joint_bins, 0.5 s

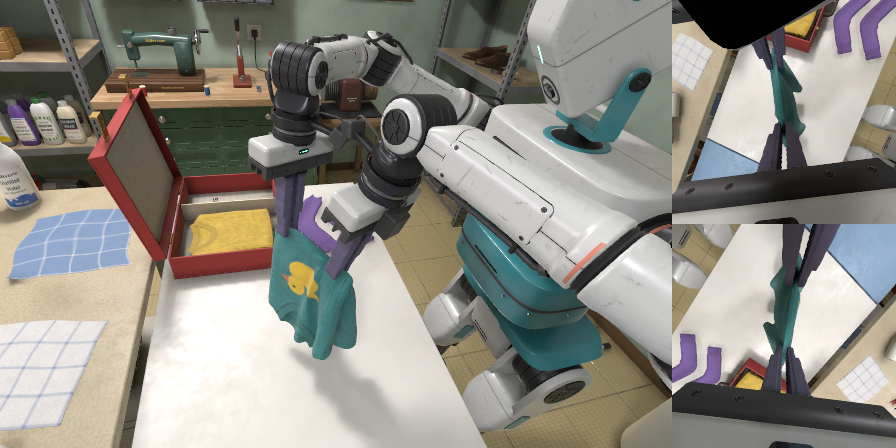R joints 116 13 -99 68 112 -92 -66, 539 -49 286, 9 5 -99, 86 50 10, 8. L joints 117 30 -94 99 -73 82 9, 474 61 288, 22 -18 -96, -86 -50 -10, 8. Torso joints 343. Base. Camera 592 423 681, -22 -74 -63, -97 23 7

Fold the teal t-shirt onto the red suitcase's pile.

145 145 122 170 129 142 191 14 127 134 135 130 127 131 84 15 127 128 128 128
